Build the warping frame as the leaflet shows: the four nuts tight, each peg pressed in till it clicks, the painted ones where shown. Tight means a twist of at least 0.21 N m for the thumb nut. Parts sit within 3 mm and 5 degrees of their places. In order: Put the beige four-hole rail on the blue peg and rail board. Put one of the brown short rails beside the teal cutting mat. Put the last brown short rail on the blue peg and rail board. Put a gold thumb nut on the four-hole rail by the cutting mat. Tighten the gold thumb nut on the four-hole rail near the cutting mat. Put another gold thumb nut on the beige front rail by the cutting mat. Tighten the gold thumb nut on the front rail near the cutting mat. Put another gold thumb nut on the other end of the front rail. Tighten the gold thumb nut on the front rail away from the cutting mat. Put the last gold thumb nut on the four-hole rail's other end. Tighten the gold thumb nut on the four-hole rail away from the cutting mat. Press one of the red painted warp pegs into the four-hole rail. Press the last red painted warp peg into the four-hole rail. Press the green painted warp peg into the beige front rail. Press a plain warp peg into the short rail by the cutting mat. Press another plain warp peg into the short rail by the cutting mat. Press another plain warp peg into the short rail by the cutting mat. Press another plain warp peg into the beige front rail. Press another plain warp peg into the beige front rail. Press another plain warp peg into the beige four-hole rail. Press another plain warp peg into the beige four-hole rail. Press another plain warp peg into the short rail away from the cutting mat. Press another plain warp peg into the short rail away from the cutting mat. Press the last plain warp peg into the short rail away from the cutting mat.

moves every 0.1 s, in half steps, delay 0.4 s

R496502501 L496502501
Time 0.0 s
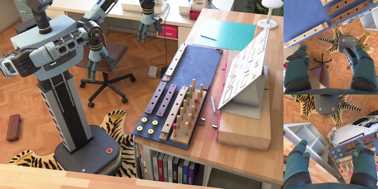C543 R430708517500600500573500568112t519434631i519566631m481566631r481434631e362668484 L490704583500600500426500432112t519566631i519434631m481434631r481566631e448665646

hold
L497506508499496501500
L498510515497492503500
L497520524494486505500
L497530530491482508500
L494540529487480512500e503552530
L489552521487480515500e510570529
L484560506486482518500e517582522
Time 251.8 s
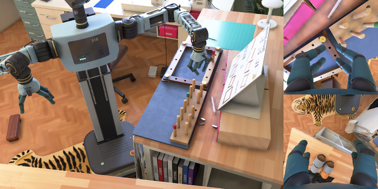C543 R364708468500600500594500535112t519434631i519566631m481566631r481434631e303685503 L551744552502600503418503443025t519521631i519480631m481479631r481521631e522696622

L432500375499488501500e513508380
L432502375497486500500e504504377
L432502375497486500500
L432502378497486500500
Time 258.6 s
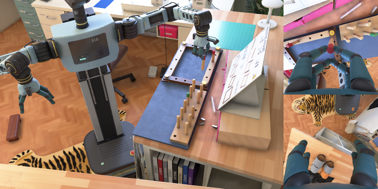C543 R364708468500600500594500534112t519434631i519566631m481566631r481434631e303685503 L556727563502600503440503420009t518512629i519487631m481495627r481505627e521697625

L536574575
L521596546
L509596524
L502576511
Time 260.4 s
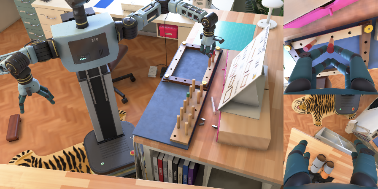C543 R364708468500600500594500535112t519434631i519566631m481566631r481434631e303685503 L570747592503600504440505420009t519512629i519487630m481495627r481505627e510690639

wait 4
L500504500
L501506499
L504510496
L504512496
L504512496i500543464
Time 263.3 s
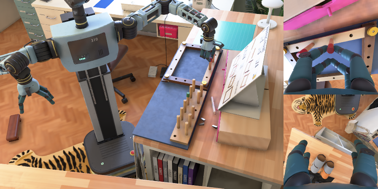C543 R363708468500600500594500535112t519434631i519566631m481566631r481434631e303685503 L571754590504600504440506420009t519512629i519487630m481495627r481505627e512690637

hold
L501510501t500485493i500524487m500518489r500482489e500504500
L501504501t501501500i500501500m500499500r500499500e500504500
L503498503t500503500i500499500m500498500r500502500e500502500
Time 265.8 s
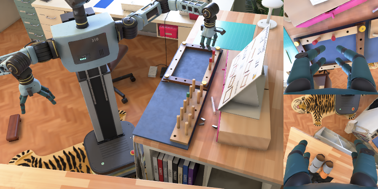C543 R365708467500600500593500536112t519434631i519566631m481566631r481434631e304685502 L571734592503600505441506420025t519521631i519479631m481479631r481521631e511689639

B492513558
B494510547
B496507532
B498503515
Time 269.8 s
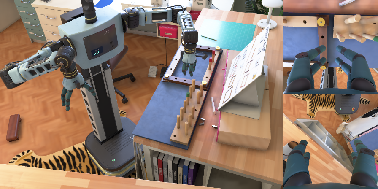C543 R410708472500600500578500562112t519434631i519566631m481566631r481434631e340685487 L539747552500600501463501407024t519520631i519480631m481480631r481520631e531703630

L472504412
L480510437
L489512464
L495508486497502500500
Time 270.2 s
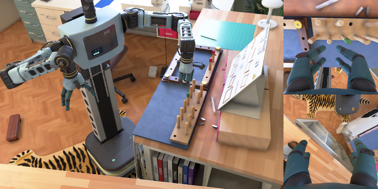C543 R410708472500600500578500562112t519434631i519566631m481566631r481434631e340685487 L532746530500600501462501407023t519520631i519480631m481480631r481520631e531704608

hold
hold
hold
hold
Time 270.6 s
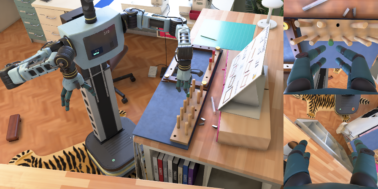C543 R409708472500600500578500562112t519434631i519566631m481566631r481434631e340685487 L529747520500600501462501407023t519520631i519480631m481480631r481521631e527704596

hold
hold
L501502504
hold
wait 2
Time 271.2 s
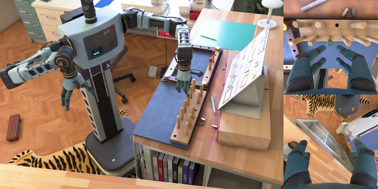C543 R409708472500600500578500562112t519434631i519566631m481566631r481434631e340685487 L529747519500600500462500408023t519520631i519480631m481480631r481521631e527704596

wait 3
L503514503
L503524503500498500500
L504536504
L503538503
L501536504
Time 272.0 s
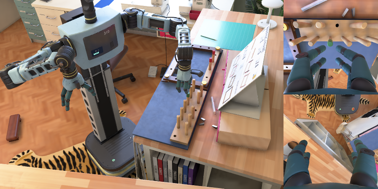C543 R409708472500600500578500562112t519434631i519566631m481566631r481434631e340685487 L529747520500600500462500408023t519520631i519480631m481480631r481521631e527704596

L500532503t500496500i500504500m500505500r500495500
L500522503m500509500
L500514503t500496500i500504500m500504500r500495500
Lt500496500i500504500m500504500r500495500
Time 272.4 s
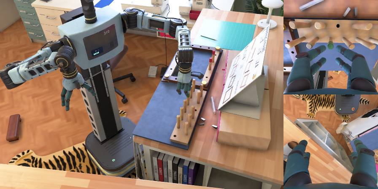C543 R409708472500600500578500562112t519434631i519566631m481566631r481434631e340685487 L530751520500600500462500407023t519520631i519480631m481480631r481521631e527706596

Lt500496500i500504500m500503500r500495500
L500498503t500496498i500507497m500507497r500493497
L500490503t500484492i500525487m500524487r500476487
L500474503t500474485i500539473m500536474r500464474
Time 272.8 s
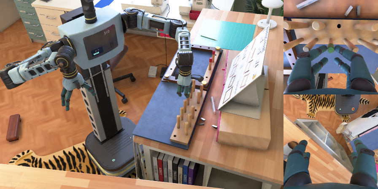C543 R409708472500600500578500562112t519434631i519566631m481566631r481434631e340685487 L530755520500600500462500407016t519516631i519484631m481486631r481516631e527707596

L497460508t500471482i500542468m500534472r500466472
L488458543i500542468m500533473r500467473
L479466581501500499500
L472480615t500473484
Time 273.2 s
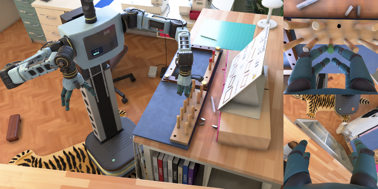C543 R409708472500600500578500562112t519434631i519566631m481566631r481434631e340685487 L530755520500600500462500407012t519514630i519486630m481494628r481507628e527707597

R500500506 L468490634
L469498642
L476500643504500502500
L482502644
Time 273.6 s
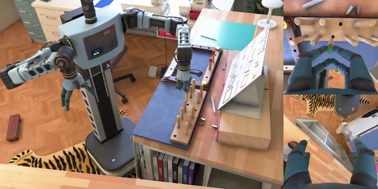C543 R409708472500600500578500562112t519434631i519566631m481566631r481434631e340685487 L529749525501600500462500407010t519512629i519486630m481496627r481505627e529705601

L489502645
L495502646504500502500
L499504647
L504504647506500500500
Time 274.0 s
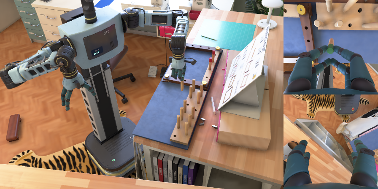C543 R409708472500600500578500562112t519434631i519566631m481566631r481434631e340685487 L524747546501600500462500407010t519512629i519486630m481496627r481505627e532705622

L507504648
L510502645
L513502645e397464621
L513502645503500500500e383470612
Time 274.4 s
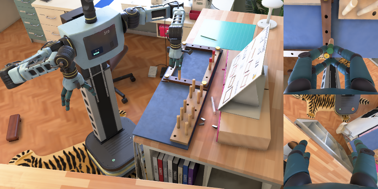C543 R410708472500600500578500562112t519434631i519566631m481566631r481434631e340685487 L523747569501600501462501407010t519512629i519486630m481496627r481505627e527701645

L516502645503500500500i500542467e374478602
L514504646e369482585
L515502644503500500500
L515502644
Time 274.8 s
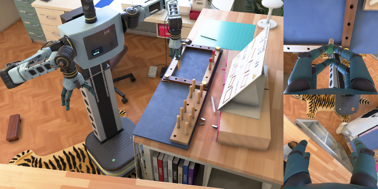C543 R410708472500600500578500562112t519434631i519566631m481566631r481434631e340685487 L525747592502600502462502407010t519512629i519486630m481496627r481505627e514695667

L515502641504500499500
L514504631
L512502614e416500517
L509502590
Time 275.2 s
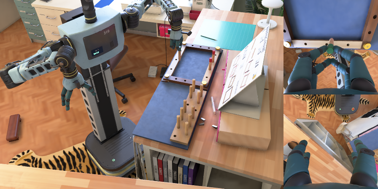C543 R410708472500600500578500562112t519434631i519566631m481566631r481434631e341685487 L527747612502600503462503407009t519512629i519486630m481496627r481505627e493691682

L505502565
hold
hold
hold
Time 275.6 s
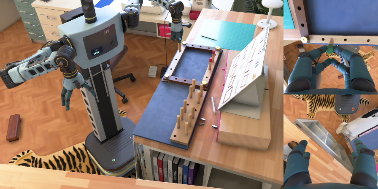C543 R409708472500600500578500562112t519434631i519566631m481566631r481434631e341685487 L530747636502600504462504408009t519512629i519486630m481496627r481505627e475690687

L500502503
L500502503
hold
hold
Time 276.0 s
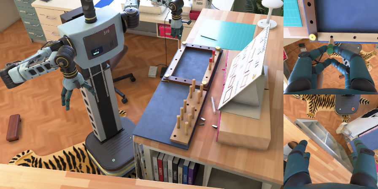C543 R410708472500600500578500562112t519434631i519566631m481566631r481434631e341685487 L531747643502600504462504408009t519512629i519486630m481496627r481505627e469690688

hold
hold
hold
hold
Lt500474485i500543466
L497504500
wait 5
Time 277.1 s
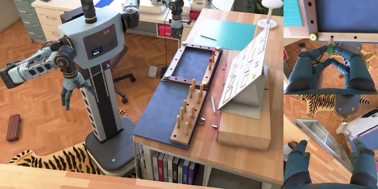C543 R410708472500600500578500562112t519434631i519566631m481566631r481434631e341685487 L531747644502600504462505408009t518512629i519487630m481496627r481505627e469690688

hold
L500504500
L504506499
L507510496
L507512496
L506514497
L503514500
L500514500
L500516500
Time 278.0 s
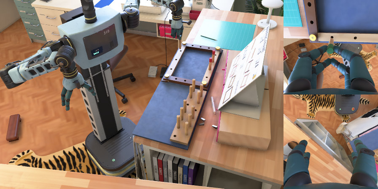C543 R410708472500600500578500562112t519434631i519566631m481566631r481434631e341685487 L531748643502600504462505408009t518512629i519487630m481496627r481505627e470690688

L499516501
L499516501
L499514501
L499514501
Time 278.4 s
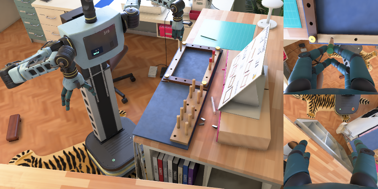C543 R410708472500600500578500562112t519434631i519566631m481566631r481434631e341685487 L532750643502600505462505408009t518512629i519487630m481496627r481505627e471690688

hold
L499508501
hold
hold
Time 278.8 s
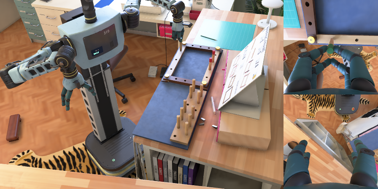C543 R410708472500600500578500562112t519434631i519566631m481566631r481434631e341685487 L532752643502600505462505408009t518512629i519487630m481496627r481505627e472690688

L500516500
L500524500
L499530501501500501500
L499530501
L500528503
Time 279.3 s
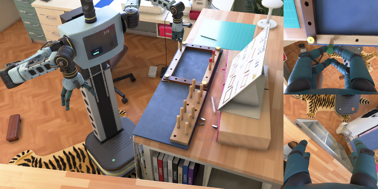C543 R409708472500600500578500562112t519434631i519566631m481566631r481434631e341685487 L532753643502600504462505408009t518512629i519487630m481496627r481505627e472690688

hold
Lt500473483i500542468
hold
hold
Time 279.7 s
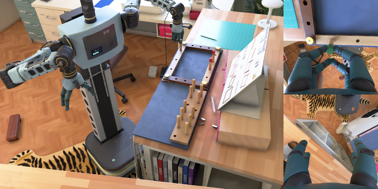C543 R409708472500600500578500562112t519434631i519566631m481566631r481434631e341685487 L532755643503600505462505408009t518512629i519487630m481496627r481505627e472690688

L503510503t500486494i500525488m500518489r500481489e503508500
L501502501t500500501i500501500m500501500r500501500
L501498501t500502501i500498500m500498500r500502500
L500492503t500504500i500496500m500496500r500504500
L500476503t500504500m500496500
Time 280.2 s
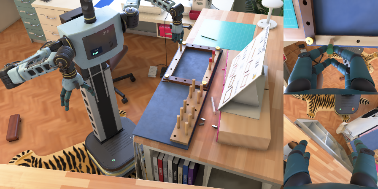C543 R409708472500600500578500562112t519434631i519566631m481566631r481434631e341685487 L532755643503600505462506408009t518511628i519486630m481496627r481505627e472690688

L500460497r500502500
L500452470m500494501r500505501
L503454438499500501500t500501501i500499500m500492502r500507502
L506466405t500502501i500498500m500491502r500508502
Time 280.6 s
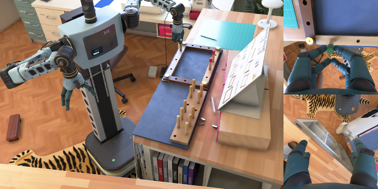C543 R410708472500600500578500562112t519434631i519566631m481566631r481434631e341685486 L532755643502600505462505408015t518515629i519483631m481493628r481508628e472691688

L508480384t500503501m500493502r500507502e603506471
L509490370497500500500m500495502e618512457
L509496365t500502501r500503501e623518448
L508500363496500501500e623520436
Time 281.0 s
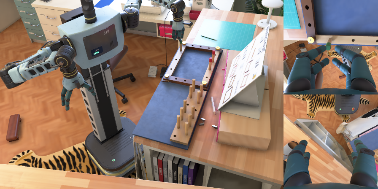C543 R409708472500600500578500562112t519434631i519566631m481566631r481434631e341685486 L533748639502600505462505408020t518517629i519481631m481487628r481513629e475690687

L508502363
L509502365m500499500
L509502365497500500500
L508502363
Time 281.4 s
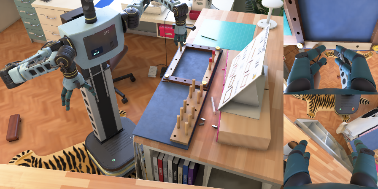C543 R410708472500600500578500562112t519434631i519566631m481566631r481434631e341685486 L534745622501600505462505408024t518520630i519480631m481481631r481519630e493691682

L508502363496500498500
L508502363
L508502363496500498500
L508504363
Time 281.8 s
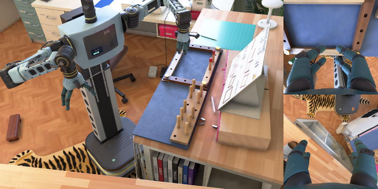C543 R410708472500600500578500562112t519434631i519566631m481566631r481434631e341685487 L536745597500600504462504408025t518521631i519480631m481479631r481520631e512695668

L509504365t500499500i500501500m500501500r500499500
L509506373496500498500r500500501
L507510386
L506512411496500498500e510498413
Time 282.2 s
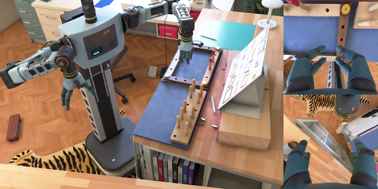C543 R410708472500600500578500562112t519434631i519566631m481566631r481434631e340685487 L538744575500600503462503407025t518521631i519480631m481479631r481520631e526700649

L503514438e504496439
L503512465i500499500r500500499
hold
hold
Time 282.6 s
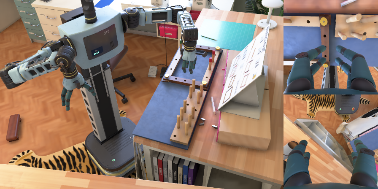C543 R410708472500600500578500562112t519434631i519566631m481566631r481434631e340685487 L540745556500600502462502407024t518520631i519480631m481480631r481520631e531704629

hold
hold
hold
hold
